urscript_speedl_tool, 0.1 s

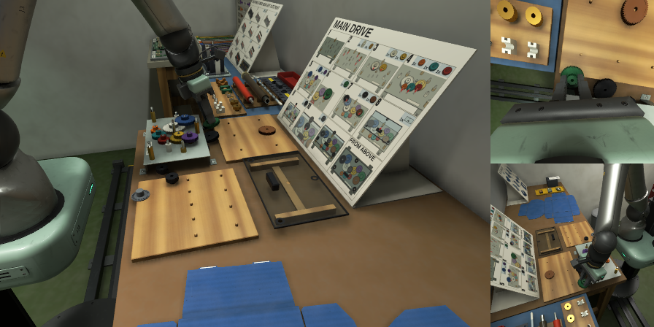R -106 331 780, 26 96 7, 47 -7 -88, 20. Base. Camera 362, -1 53 85, 100 2 0

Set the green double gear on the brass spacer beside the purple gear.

speedl(in_tool([0.021, 0.009, -0.092, 0.00, 0.00, 0.00]), a=5)
rq_move(219)
set_base([0.000, 0.000, 0.00])
